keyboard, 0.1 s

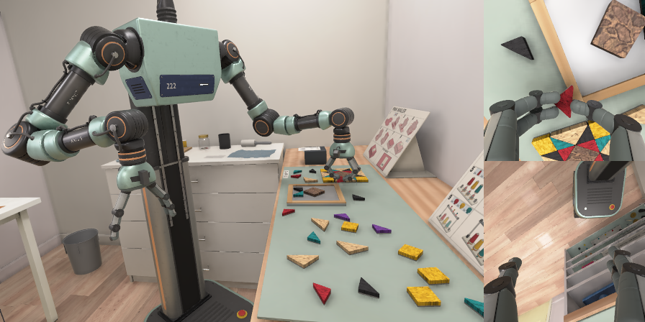R -263 279 614, 0 100 0, 66 0 75, 126, tips 0 -75 146, 12 74 147, -12 74 147. L 351 344 987, 0 100 0, -80 0 60, 14, tips 0 17 130, 12 -14 131, -12 -15 131. Base. Camera 390, -2 24 97, 100 8 0

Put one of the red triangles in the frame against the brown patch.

L> a5 f1 q4 x14
